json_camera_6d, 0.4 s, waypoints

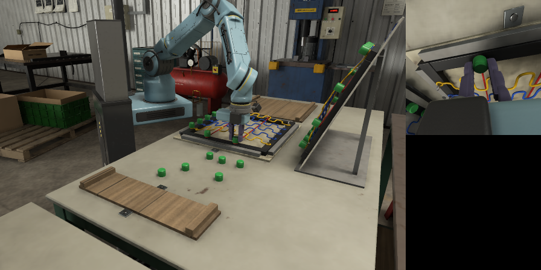R 119 8 919, 0 93 36, -85 -19 50, 21. Base. Camera 375, 0 -93 -36
{"arm": {"position": [0.119, 0.008, 0.919], "rotation": [-0.532, 0.302, -0.791, -0.847, -0.191, 0.497], "gripper": 0.021}, "base": [0.000, 0.000, 0.000]}

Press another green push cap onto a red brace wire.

{"arm": {"position": [0.119, 0.007, 0.919], "rotation": [-0.526, 0.305, -0.794, -0.851, -0.188, 0.491], "gripper": 0.032}, "base": [0.001, 0.000, 0.000]}
